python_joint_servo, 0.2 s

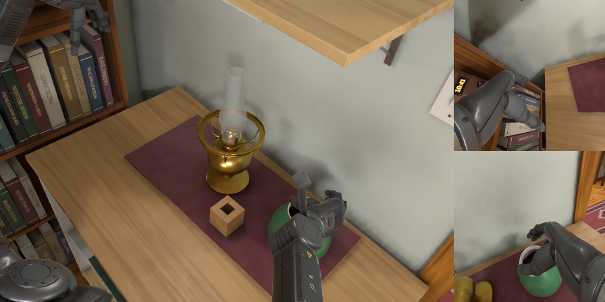R joints 63 94 -74 107 31 -27 134, 517 -512 157, 68 41 -60, 50 -87 -3, 67, tips 15 6 125, 24 88 126, 7 88 126, -10 40 66, -21 39 60. L joints 86 5 -30 80 26 -115 32, 598 83 351, 0 0 -100, -100 0 0, 96, tips 15 12 123, 21 -106 124, 4 -106 125, -13 -107 122, -28 -104 102. Torso joints 229. Base. Camera -61 -502 850, 66 22 -72, 38 -92 5
right.servo_j([1.091, 1.649, -1.287, 1.868, 0.537, -0.474, 2.343])
right.gripper.move(0.067)
right.move_thumb(0.015, 0.006, 0.125)
right.move_index(0.024, 0.088, 0.126)
right.move_middle(0.007, 0.088, 0.126)
right.move_ring(-0.010, 0.040, 0.066)
right.move_little(-0.021, 0.039, 0.060)
left.servo_j([1.504, 0.086, -0.527, 1.389, 0.456, -2.008, 0.555])
left.gripper.move(0.096)
left.move_thumb(0.015, 0.012, 0.123)
left.move_index(0.021, -0.106, 0.124)
left.move_middle(0.004, -0.106, 0.125)
left.move_ring(-0.013, -0.107, 0.122)
left.move_little(-0.028, -0.104, 0.102)
torso.move(0.229)
base.move(0.000, 0.000, 0.000)

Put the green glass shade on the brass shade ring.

right.servo_j([1.090, 1.650, -1.286, 1.865, 0.545, -0.470, 2.336])
right.move_middle(0.006, 0.089, 0.126)
